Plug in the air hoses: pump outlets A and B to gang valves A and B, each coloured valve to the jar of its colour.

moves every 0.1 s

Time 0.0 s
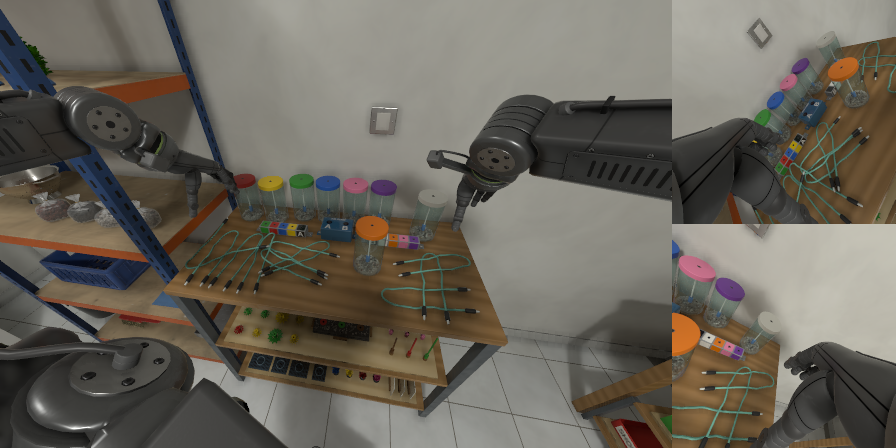C539 R560567341500600500551500586081t513490603i518589604m503590605r489590602l476588586e588515255 L436564349500600500449500414081t513510603i518411604m503410605r489410602l476412586e386523265 E530539

R500499498 L500499498
E490503
E465512
E433522
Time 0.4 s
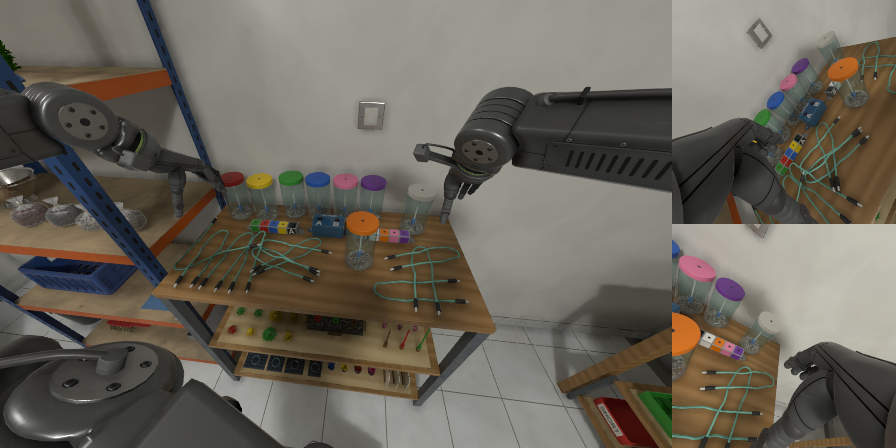C541 R551566346500600500544500590081t513490603i518589604m503590605r489590602l476588586e586515262 L427563343500600500456500410081t513510603i518411604m503410605r489410602l476412586e383522256 E525540

E409530
E403532
E418527
E448517
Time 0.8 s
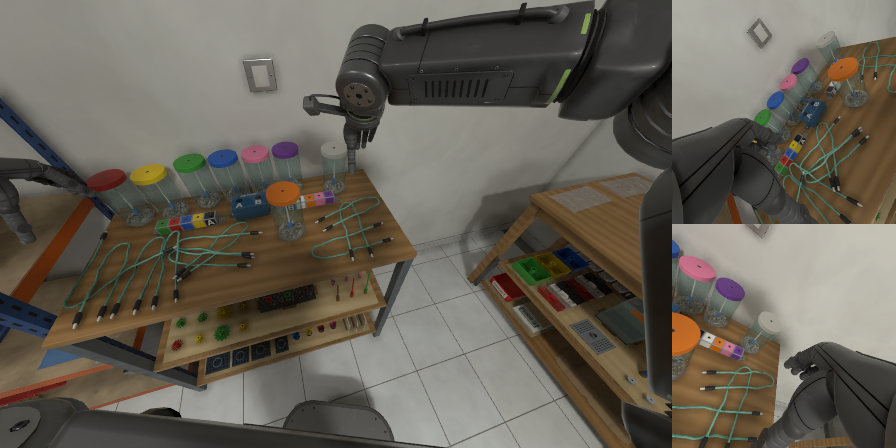C548 R503564359500600500507500600081t513490603i518589604m503590605r489590602l476588586e567512295 L389561310500600500494500400081t513510603i518411604m503410605r489410602l476412586e381520212 E503548

hold
hold
hold
hold
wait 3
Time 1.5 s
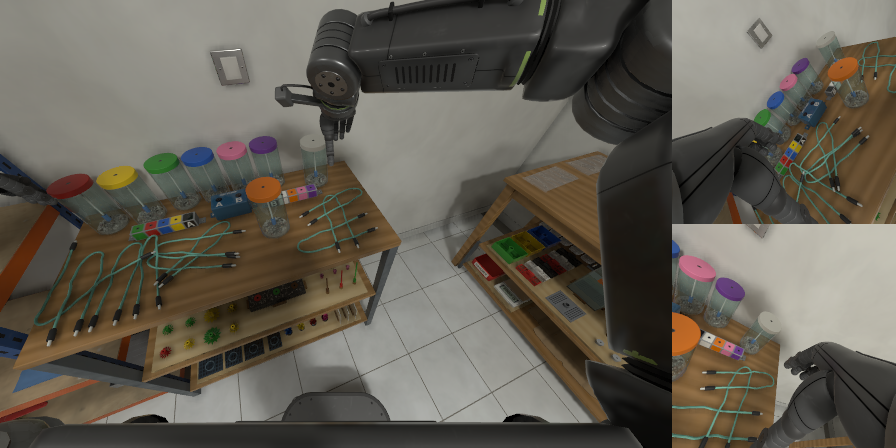C549 R496563359500600500501500600081t513490603i518589604m503590605r489590602l476588586e563512299 L385560304500600500499500400081t513510603i518411604m503410605r489410602l476412586e383519206 E500549

R501494499e499496501 L501494499e499495501
R501486499e499488501 L501486499e499487501
R502477499e499479500 L502477499e499479501
R502470499e499474499 L502470499e500474501
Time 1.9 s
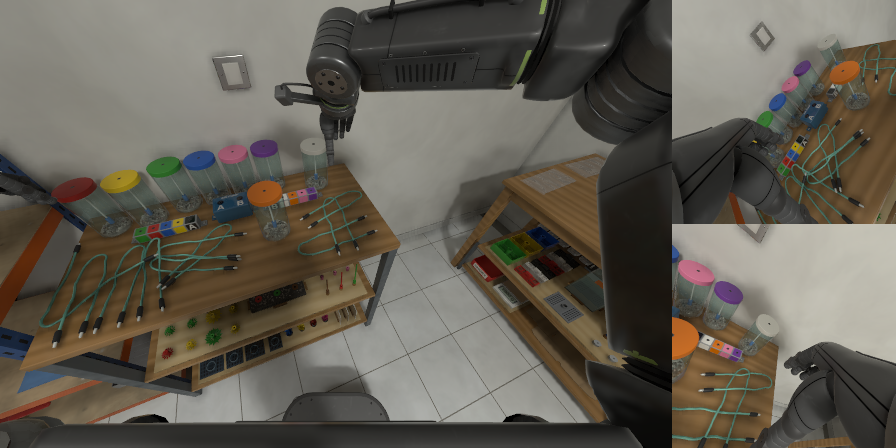C549 R496563359500600500501500600081t513490603i518589604m503590605r489590602l476588586e563512299 L385560304500600500499500400081t513510603i518411604m503410605r489410602l476412586e383519206 E500549

R502469499e499473499 L502469499e500474501
R501471498e499475500 L501470499e499475501
R501474498e499475501 L501472499e499475501
R501474499e499475501 L501473499e499474501
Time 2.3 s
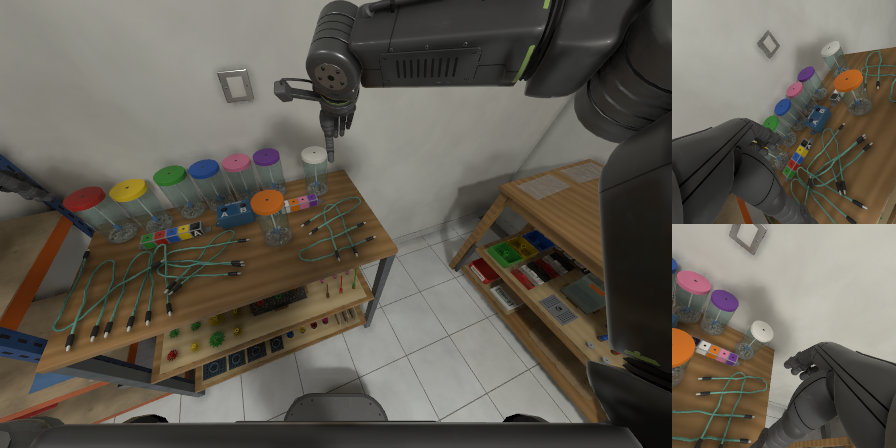C549 R496561359500600500501500600081t513490603i518589604m503590605r489590602l476588586e563513298 L385558304500600500499500400081t513510603i518411604m503410605r489410602l476412586e383520206 E500549

R501474499e499474501 L501474499e500474501
R501479499e499476501 L501479498e500475500
R501487498e499483502 L501487498e499482500
hold
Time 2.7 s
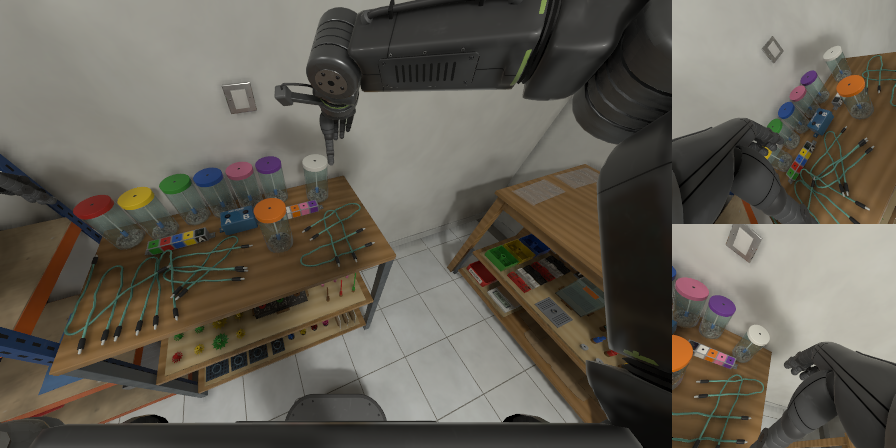C549 R496563359500600500501500600081t513490603i518589604m503590605r489590602l476588586e563512299 L385560304500600500499500400081t513510603i518411604m503410605r489410602l476412586e383520206 E500549

hold
hold
hold
R502498499 L502498499
hold
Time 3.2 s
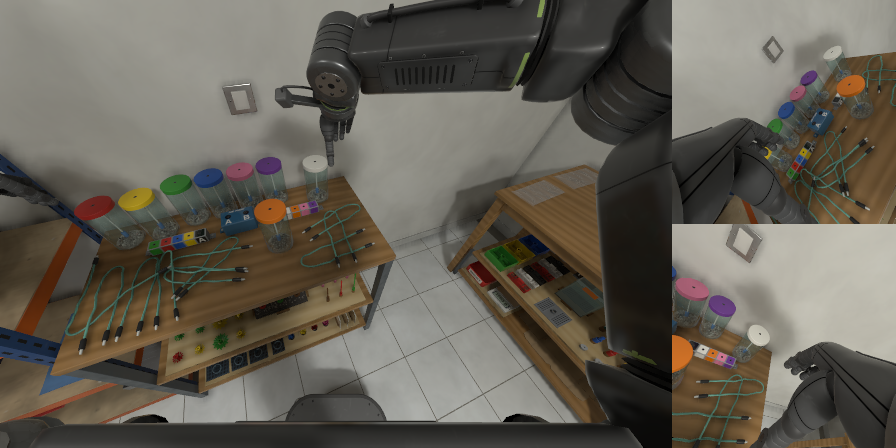C549 R496564359500600500501500600081t513490603i518589604m503590605r489590602l476588586e563512299 L385561304500600500499500400081t513510603i518411604m503410605r489410602l476412586e383520206 E500549

hold
Li499500500m500510501r500506501l500501500
Li497500500m500537490r500528499l501515506
Li496500500m501549469r501552479l504541500
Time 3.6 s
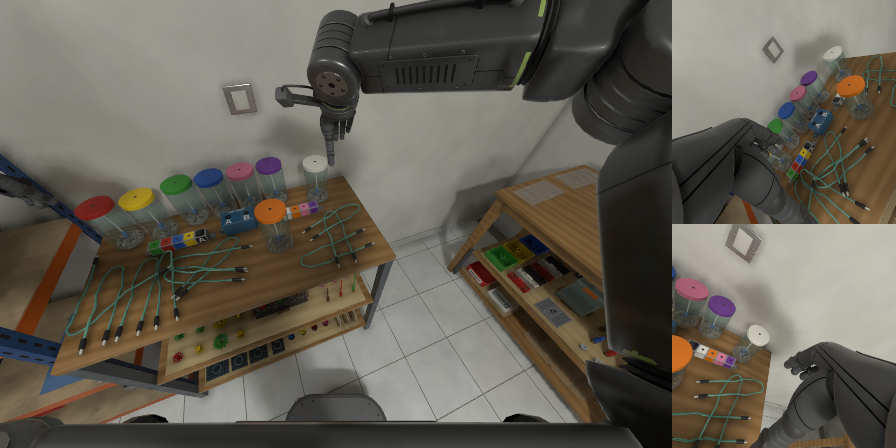C549 R496563359500600500501500600081t513490603i518589604m503590605r489590602l476588586e563512299 L385560304500600500499500400079t513510603i516411604m503426605r489421603l477417588e382519206 E500549

Li496500500m502536462r502547457l506552478
Lm501515472r500525460l504536462
Ll502513468
Lm500502494l500500485
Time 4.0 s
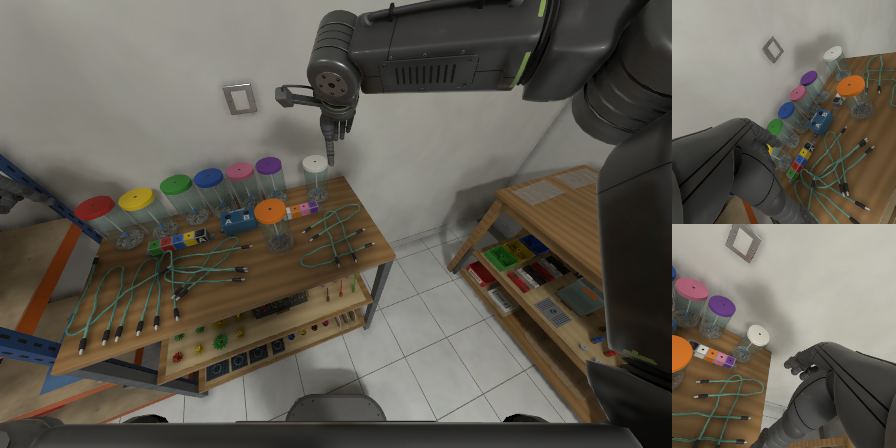C549 R496563359500600500501500600081t513490603i518589604m503590605r489590602l476588586e563512299 L385560304500600500499500400060t513511603i513412604m505463566r491467560l482468556e382519206 E500549

Lm500501496r501500498l500500496
Lr501500498l501500498
Ri498500500m500490501r500495501l500499500 Ll501500498
Ri497500500m500463490r500472498l501485506 Lr500499497l500499498
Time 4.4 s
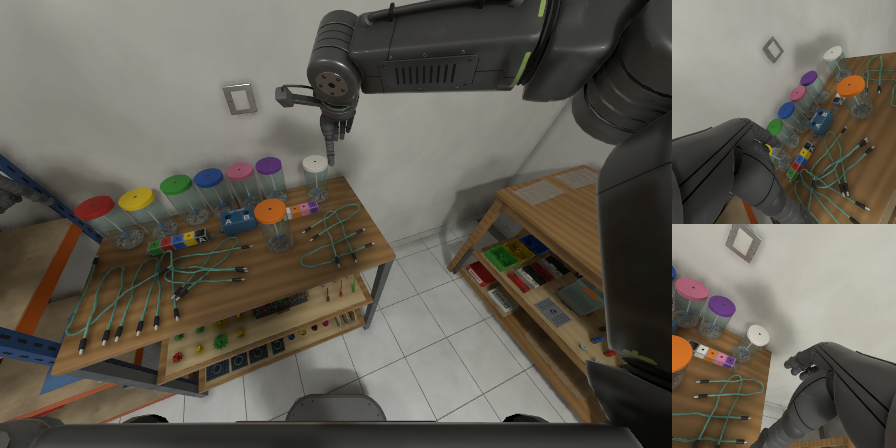C549 R496563359500600500501500600081t513490603i518589604m503589605r489590602l476588586e563512299 L385560304500600500499500400060t513511603i513412604m505464563r492467558l482468552e382519206 E500549

Ri496500500m501451469r501448478l504459500 Ll500500499
Ri497500500m502464462r502454460l506448478 Ll500500499
Rm501485472r500476459l504464462
Rm501496488r501494478l502487468
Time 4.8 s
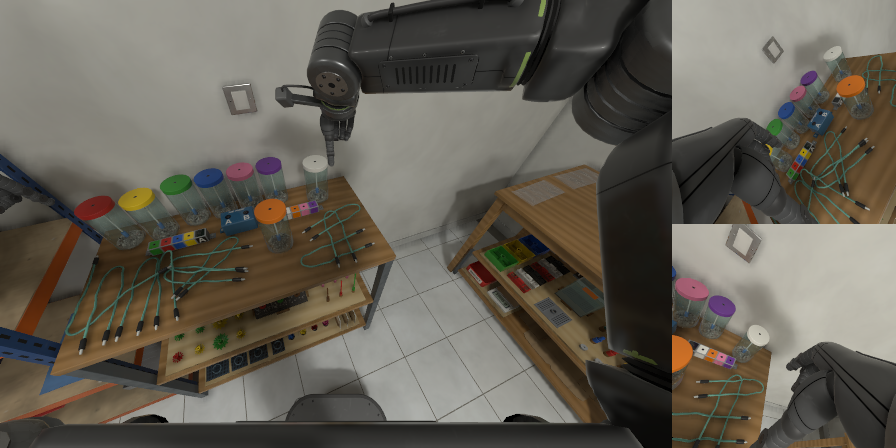C549 R496563359500600500501500600061t513490603i513589604m505538569r491534566l482533567e563512299 L385560304500600500499500400060t513511603i513412604m505464563r492466555l482467550e382519206 E500549

Rm500498494l500501485
Rr501500498l500501494
R505503497500499500500t500505501i500496501m500500497r500501496 L502502499500502500500t500495501i500505501
R512510494500497501500t500509500i499491499r500501497 L503509502500506500500t500491500i500510496
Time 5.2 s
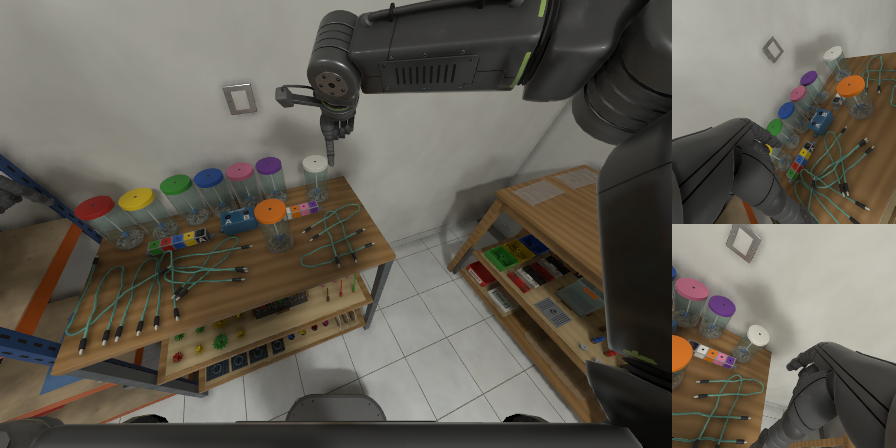C549 R497564359500600500501500600059t513491604i513588604m505536563r492534557l482533551e564512299 L385561304500600500499500400058t513509604i513414605m505464563r492466555l482467550e382520206 E500549

R523520491499493501500t500511496i500488494 L506520505500511499500t500489496i500512491
R534529488499488501500t500512489i500486487 L509534510500517499500t500487489i500509488
R542536485498483501500t500511487i500489488 L512546513500521498500t500489487i500509489
R546540483498482502500t500511491i500490493e555524489 L514554515500523499500t501489491i501510495
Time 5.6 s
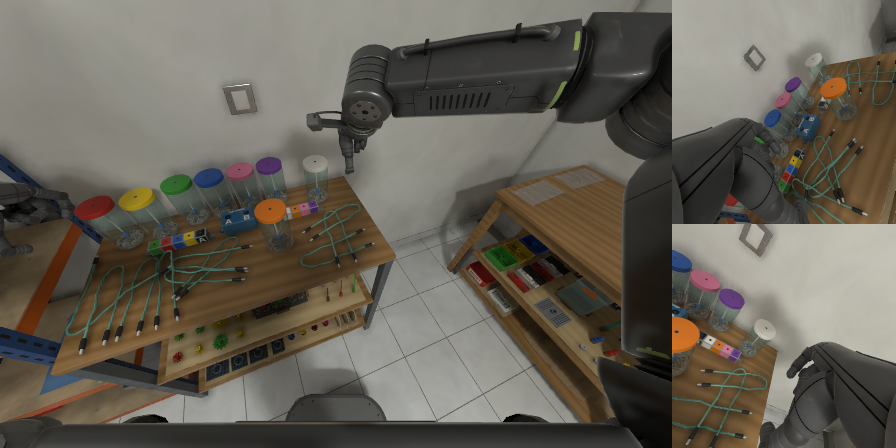C549 R506572356499600499488501599034t513507595i513569593m505537562r492534556l482533551e577517298 L387571307502600499481500402033t513493595i513430594m505464563r492466555l482467550e378526211 E500549

R547541483498482502500t501511495i501490498e554525485 L516558515500523499500t500489496i501510498
R547541482498482502500t501510499i501495500e551526482 L516560515499523499500t501490499i501505500
R547541482498482502500t500504499i500496500 L516561515499523498500t500496499i500504499
R547541483498483502500t500501500i500498500 L516561515499524498500
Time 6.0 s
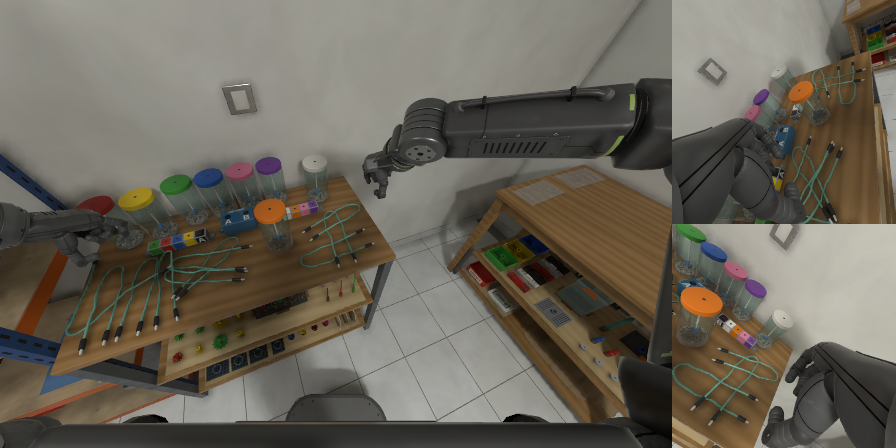C549 R522587350497600497467502594018t514518591i514561591m505537562r492534556l482533551e595526291 L392592313503600498455499411018t514482591i514439592m505464563r492466555l482467550e371536221 E500549

R547541483498483501500 L517562515499524499500i500502500
R547540483499483501500t500501500 L518562515500523499500t500499500
R547540483499483501500i500498500l501500499 L518562515500523499500t500498500
R547540483499483502500t500506498i501492497m500500498r500500498l501500498 L519561515500523499500t501497499i501504498m500500499
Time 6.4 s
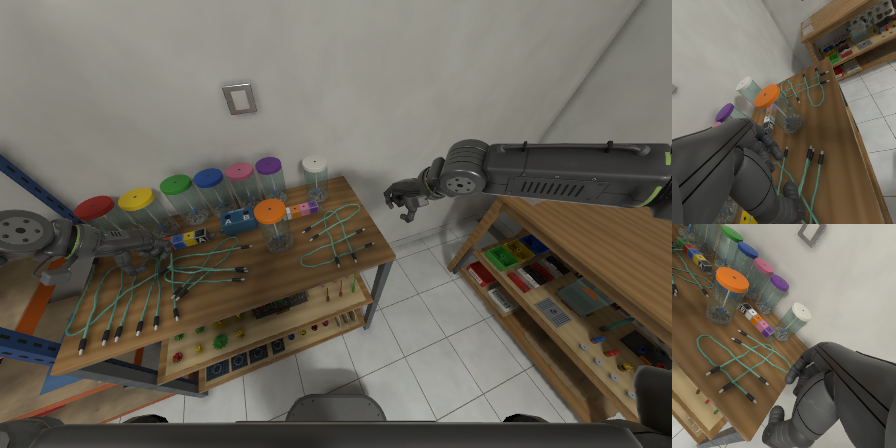C549 R537601344497600495449503586016t514519590i514559591m505537562r492534556l482533550e609537282 L397613318505600496432500427016t514481590i514441592m505464563r492466555l482467550e368548235 E500549

R547541483499482502500t500501500i500500501m500500501r500500499l501500500e526526472 L519561515499523499500t500499500i500500499m501500500
R547541484499482502500i499502501m500500501e522524473 L519561516499523500500i500499500
R547541484500482501500i499504501r500500501l500500501e519524474 L518557515499522500500
R547540484500482501500e516525476 L516548513499520500500
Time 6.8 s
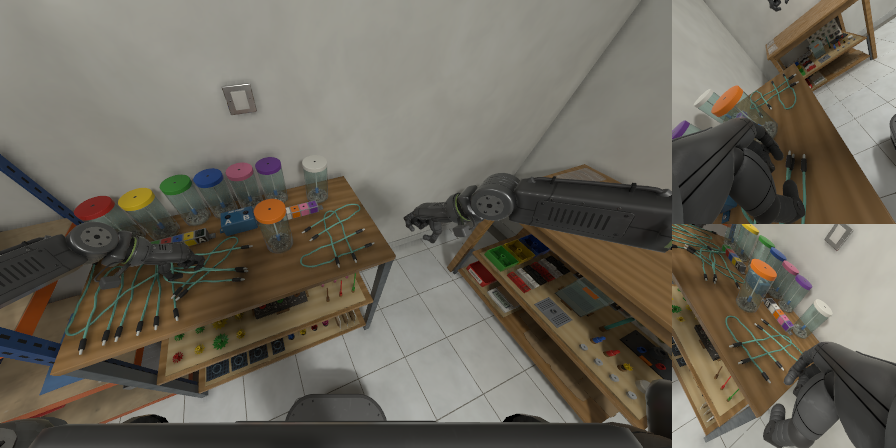C549 R553615339496600493432502573015t514520590i514558592m505536563r492534555l483533550e617545272 L404634324504600493414500448015t514480590i514441591m506464562r492466555l482467550e370563250 E500549

R547540483500482501500e512523480 L513537509499517499500
R547540483500481501500 L510526506500514500500
R546540483500481501500 L507516504500510500500
R546540483500481501500
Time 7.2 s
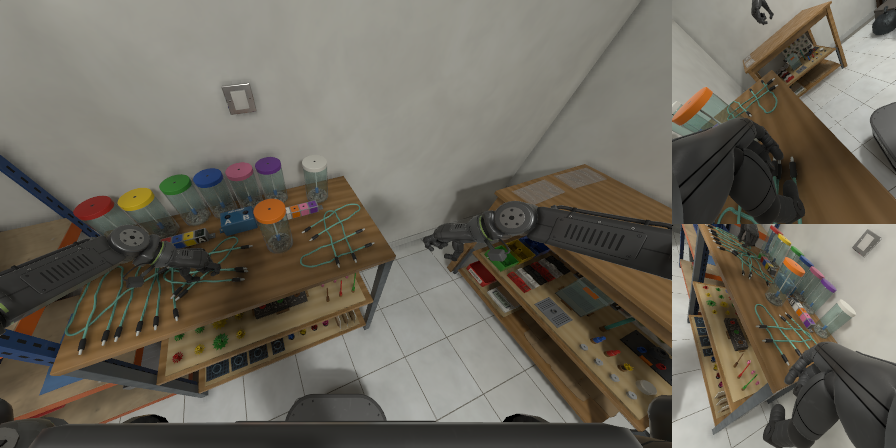C549 R569629333496600491418502557015t514520590i514559591m505536563r492534556l482533550e621553265 L407645327504600491406500465015t514480590i514441591m506464562r492466555l482467550e374572258 E500549

R544538484500481502500
R539535485501482501500
R533529488501485501500 L500500499
R526523490
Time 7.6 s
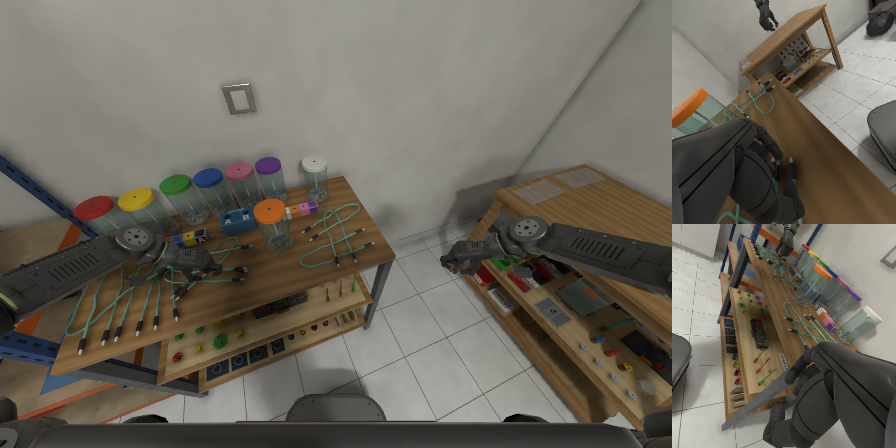C549 R583642328496599491408500538015t514520590i514559591m505536563r492534556l482533550e621560264 L408646327503600491406500466015t514480590i514441591m506464562r492466555l482467550e374572259 E500549

R518516493
R510509495
hold
hold
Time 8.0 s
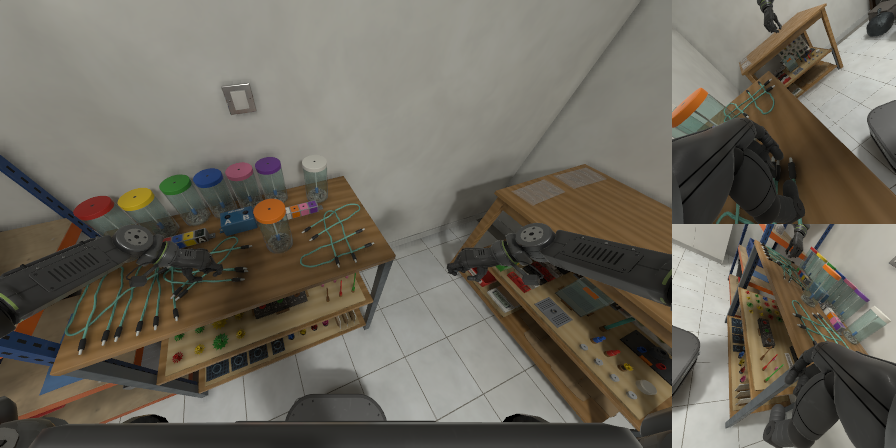C549 R588646326496599491406500535015t514520590i514559591m505536563r492534556l482533550e621562264 L408646327503600491406500466015t514480590i514441591m506464562r492466555l482467550e374572259 E500549

hold
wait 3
R500499498 L500499498
hold
hold
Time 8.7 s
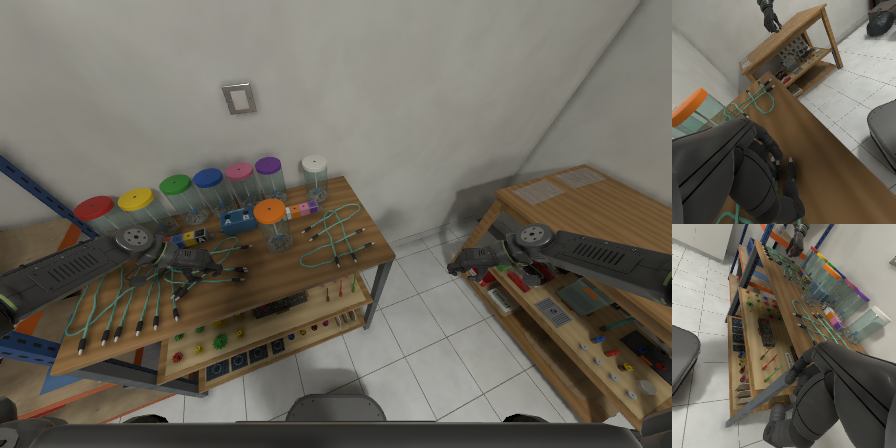C549 R588646326496599491406500535015t514520590i514559591m505536563r492534556l482533550e621562264 L408646327503600491406500466015t514480590i514441591m506464562r492466555l482467550e374572259 E500549

L500499499
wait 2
B501499503
B506494511
B513487524
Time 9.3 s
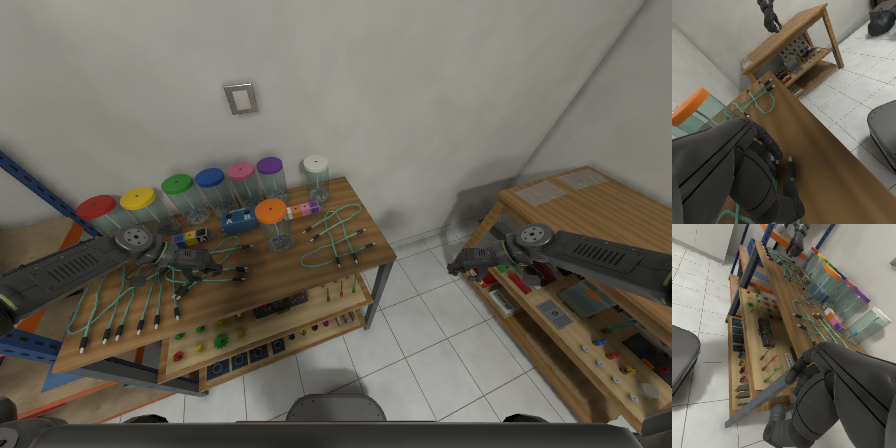C549 R588646326496600491406500535015t514520590i514559591m505536563r492534556l482533550e621562264 L408646327503600491406500466015t514480590i514441591m506464562r492466555l482467550e375572260 E500549

B520481537
B526476549
B531471558
B536467566
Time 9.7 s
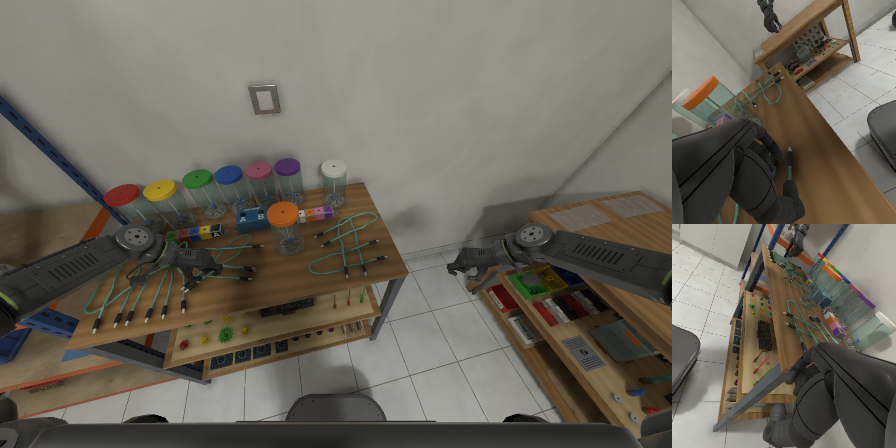C549 R588646326496599491406500535015t514520590i514559591m505536563r492534556l482533550e621562264 L408646328503600491406500466015t514480590i514441591m506464562r492466555l482467550e374572260 E500549

B539465571
B540464574
B540464574
B538466571
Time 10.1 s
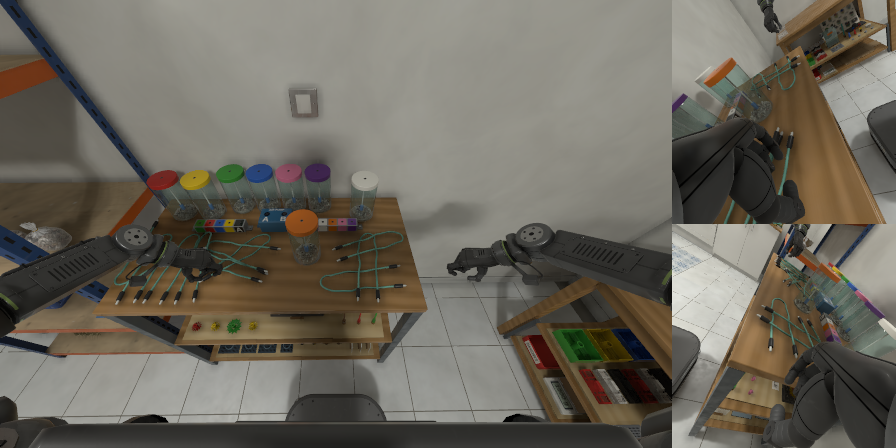C549 R587646326496599491406500535015t514520590i514559591m505536563r492534556l482533550e620562264 L407646327503600491406500466015t514480590i514441591m506464562r492466555l482467550e374572259 E500549

B535468566
R498498498 B531471558
B526476549
B520482537
